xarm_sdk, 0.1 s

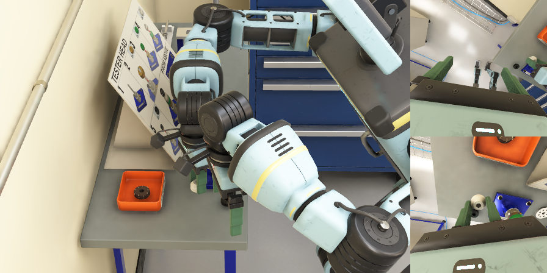R 510 -54 64, 0 0 -100, 15 -99 0, 32. L 508 190 211, 0 0 -100, 0 -100 0, 110. Base. Camera 743 1085 1091, -17 -77 -61, -97 24 -3
right.set_servo_cartesian([510.4, -53.5, 64.3, 180.0, -0.3, 8.5])
right.set_gripper_position(247)
left.set_servo_cartesian([507.6, 190.0, 211.3, 180.0, 0.0, 0.0])
left.set_gripper_position(850)
base.move(0.0, 0.0, 0.0)

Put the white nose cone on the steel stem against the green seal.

right.set_servo_cartesian([495.2, -78.7, 104.3, 180.2, 0.2, 7.0])
right.set_gripper_position(170)
left.set_servo_cartesian([507.5, 189.9, 211.1, 180.0, 0.0, 0.0])
